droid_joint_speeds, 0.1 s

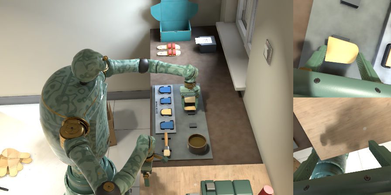R joints 91 56 -91 129 113 -105 106, 394 -220 868, -1 -1 -100, 0 -100 1, 110. L joints 68 43 -54 70 116 -104 -31, 587 297 826, 0 -35 -94, -99 -13 5, 66. Torso joints 259. Base. Camera 565 -1159 2171, -12 75 -66, 99 10 -7

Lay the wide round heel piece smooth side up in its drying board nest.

[-0.01, 0.00, 0.00, -0.01, 0.00, 0.01, -0.02, 0.00, -0.03, 0.46, -0.07, 0.62, 0.06, -0.17, 0.33, 0.46, 0.000, 0.000, 0.000, 0.00]
